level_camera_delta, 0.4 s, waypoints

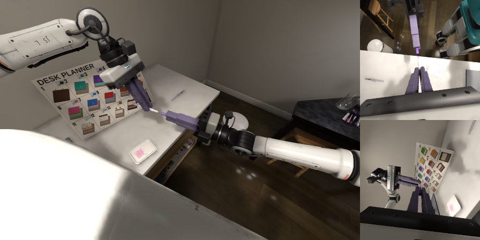R -37 347 293, -91 0 41, 0 100 0, 9. L -124 335 331, 33 93 -14, -40 0 -92, 8. Base. Head 24 52. Camera 1345, 0 78 62, 100 0 0

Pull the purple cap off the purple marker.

R587498460500499500491 L498508493478479504492 B500500500
